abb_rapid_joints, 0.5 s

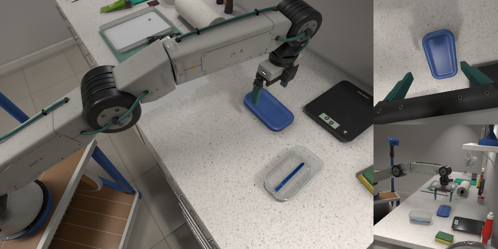R joints -32 62 25 0 93 -103, 939 405 110, 0 -1 -100, 71 71 0, 110. Camera 817 -82 626, -16 53 -83, 98 20 -7
MoveAbsJ [-31.8,62.3,25.2,-0.4,92.5,-103.2], vmax, fine, tool0;
g_MoveTo 109.8;

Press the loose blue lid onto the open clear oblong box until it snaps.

MoveAbsJ [-30.9,70.8,16.5,3.2,93.6,-103.8], vmax, fine, tool0;
g_MoveTo 110.0;
